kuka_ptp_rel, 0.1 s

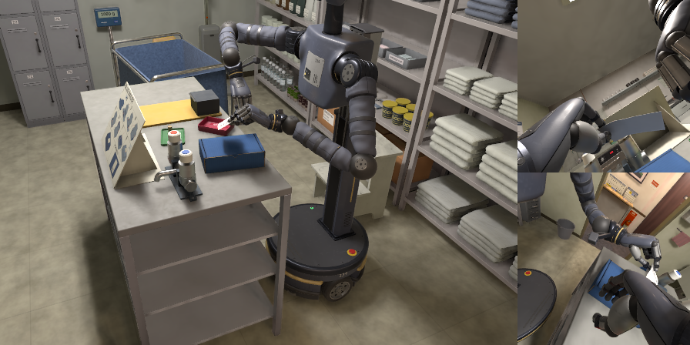R joints 89 52 -93 125 101 -53 -14, 374 -79 992, -10 -1 -99, 11 99 -2, 31, tips 15 24 124, 21 70 125, 4 70 125, -12 70 122, -28 73 109. L joints 17 41 -53 131 125 45 -96, 499 72 1034, 86 -30 -41, -39 13 -91, 0, tips 15 -42 123, 17 -52 125, 6 -45 63, -10 -42 56, -22 -41 51. Torso joints 707. Base. Camera 1022 1409 1748, -36 -76 -55, -91 42 2

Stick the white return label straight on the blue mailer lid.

R: PTP_REL {A1 -0.01, A2 -0.43, A3 0.03, A4 -0.36, A5 -0.04, A6 -0.01, A7 0.09}
R: GRIP(30.8)
L: PTP_REL {A1 -2.07, A2 -0.06, A3 0.10, A4 -1.91, A5 -4.55, A6 -0.71, A7 3.74}
